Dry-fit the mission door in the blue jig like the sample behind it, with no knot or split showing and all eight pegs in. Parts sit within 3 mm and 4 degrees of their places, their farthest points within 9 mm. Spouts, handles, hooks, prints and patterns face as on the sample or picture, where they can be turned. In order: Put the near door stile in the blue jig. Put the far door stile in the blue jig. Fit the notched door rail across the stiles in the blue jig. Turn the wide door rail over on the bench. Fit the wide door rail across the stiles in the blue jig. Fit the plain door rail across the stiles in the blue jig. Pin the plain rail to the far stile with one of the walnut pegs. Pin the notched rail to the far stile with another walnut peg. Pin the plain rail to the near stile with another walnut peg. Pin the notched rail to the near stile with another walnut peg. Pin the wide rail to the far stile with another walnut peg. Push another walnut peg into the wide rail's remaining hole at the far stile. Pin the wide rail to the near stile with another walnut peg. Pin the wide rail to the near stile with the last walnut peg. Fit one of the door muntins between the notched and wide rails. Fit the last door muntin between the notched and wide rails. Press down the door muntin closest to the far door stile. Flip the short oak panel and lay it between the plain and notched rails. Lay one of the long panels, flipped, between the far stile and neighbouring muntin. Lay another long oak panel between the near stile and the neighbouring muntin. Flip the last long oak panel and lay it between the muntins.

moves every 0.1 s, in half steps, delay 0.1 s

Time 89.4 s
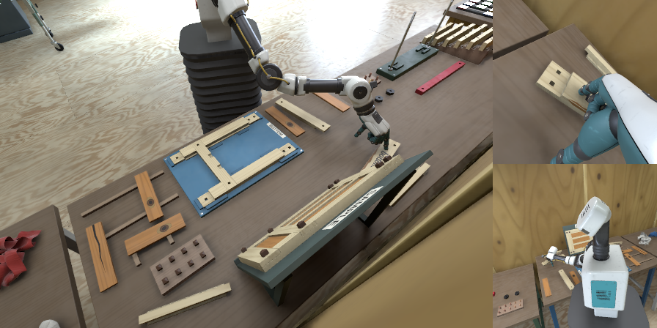C552 R611677411501600499576499434070t515490624i514606623m506543574r490540566l479539560e515631455

R504468509
R502460502
R500464502i499501500
Ri499502499
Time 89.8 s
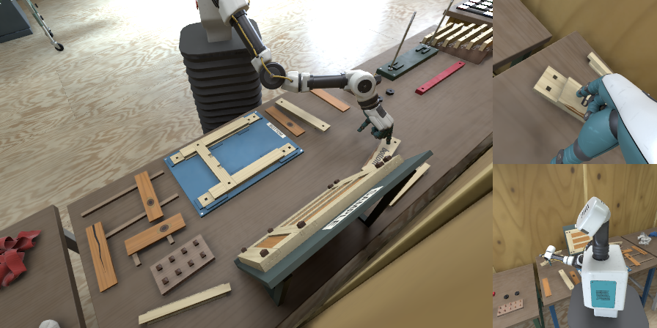C552 R613672414500600500576500435067t515490624i516601625m506543574r490540566l479539560e517629456

hold
hold
R498486502t500508501i500496500
R498476502t500514501i500490500
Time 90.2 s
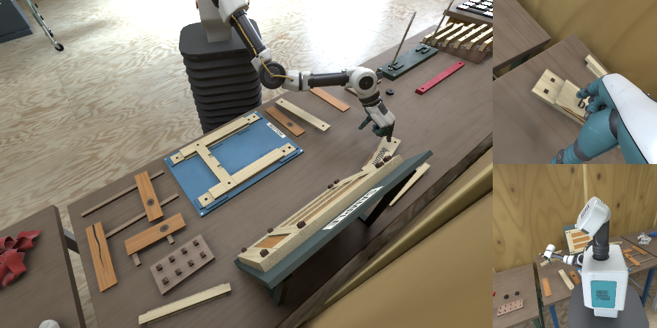C552 R613671414500600500576500435067t515490624i515600626m506543574r490540566l479539560e518629456

R498472502
R497476503t500503500
R497482503t500502500i500501499
Rt500503500i500499500
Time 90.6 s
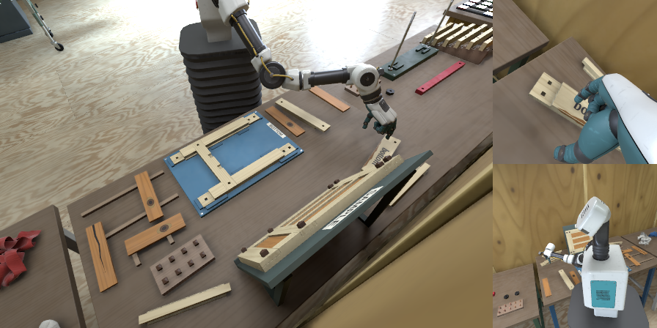C552 R613667414500600500576500435048t515503625i515589626m506543574r490540566l479539560e517628455

Rt500514500i500489501m500500497r500501498l500501498
Rt500502500i500496500m501500500r500501500l500501500
Rt501511499i501486499m500500498r500500498l500500498
Rt500493499i500507499m500500502r500500501l500500501 B503501500
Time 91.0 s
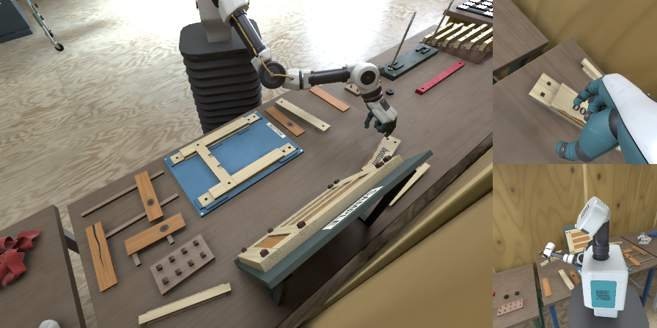C552 R613666414500600500576500435038t515511625i515583626m506543573r490541565l479540559e517628454

Rm500500501 B512505500
Ri499510500 B522509500
Rr500500501 B526510501
Rt500499500 B522508501
